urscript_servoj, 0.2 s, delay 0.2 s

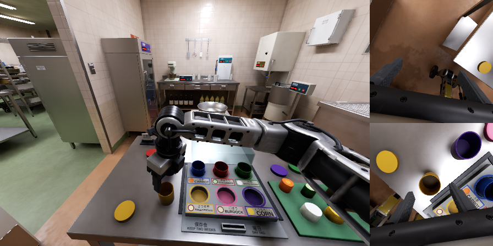R joints 86 14 -81 100 -97 91 32, 403 34 101, 9 12 -99, 80 -60 0, 69. L joints 103 94 -72 118 -81 112 41, 307 428 219, 14 4 -99, 26 -96 -1, 110. Torso joints 377. Base. Camera 131 -6 430, 89 -6 -45, -7 -100 0
servoj([1.5093, 0.2383, -1.4158, 1.7426, -1.6881, 1.5953, 0.5625]) # right
rq_move(94) # right
servoj([1.7995, 1.6384, -1.2501, 2.0649, -1.4157, 1.9541, 0.7080]) # left
rq_move(0) # left
set_torso([0.377])
set_base([0.000, 0.000, 0.0000])

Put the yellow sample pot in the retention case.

servoj([1.5002, 0.2205, -1.4264, 1.7305, -1.7007, 1.5866, 0.5688]) # right
